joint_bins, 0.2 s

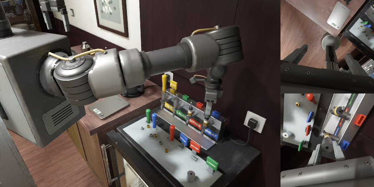R joints 102 51 -125 78 -67 13 -163, 548 -497 212, 0 0 -100, 98 20 0, 32. L joints 170 15 -144 121 -32 55 -173, 384 186 560, 0 0 -100, 0 -100 0, 110. Torso joints 937. Base. Camera -229 -616 766, 72 45 -53, 50 -86 -4

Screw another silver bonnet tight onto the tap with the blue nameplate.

126 128 128 127 130 128 128 63 128 128 128 128 128 128 128 255 128 128 128 128
